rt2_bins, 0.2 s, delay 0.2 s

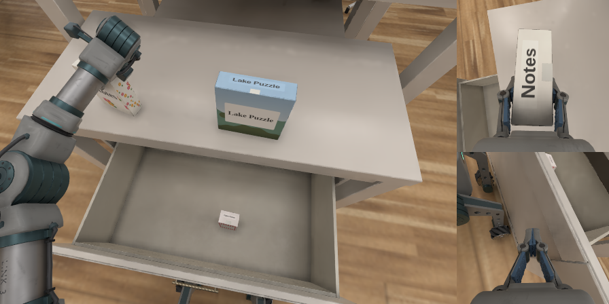R 244 -311 309, 50 61 -62, 86 -31 40, 0. L 783 438 652, 16 63 -76, 96 -26 -1, 49. Base. Camera 403 10 1111, 41 7 -91, 17 -98 0

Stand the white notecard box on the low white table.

0 128 128 128 128 128 128 255 128 128 126 128 128 128 134 128 128 128
